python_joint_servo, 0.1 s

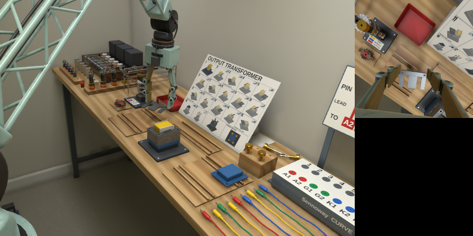R joints -36 50 80 3 50 6, 757 553 96, -3 3 -100, 48 -88 -4, 95. Torso joints 149. Camera 104 -513 639, 52 73 -45, 83 -56 5
arm.servo_j([-0.635, 0.881, 1.399, 0.053, 0.870, 0.105])
arm.gripper.move(0.095)
torso.move(0.149)

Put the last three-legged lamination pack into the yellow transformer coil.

arm.servo_j([-0.634, 0.816, 1.526, 0.026, 0.828, -0.228])
arm.gripper.move(0.090)
